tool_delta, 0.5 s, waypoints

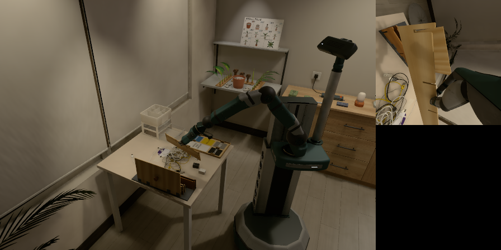R -38 915 1332, -41 72 57, -72 13 -68, 0, tips 16 38 124, 17 53 125, 7 44 65. Base. Camera 1151, 0 51 86, 100 0 0

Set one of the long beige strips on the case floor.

R501501500500500500501t501505499i501495498m500500500 B556497440
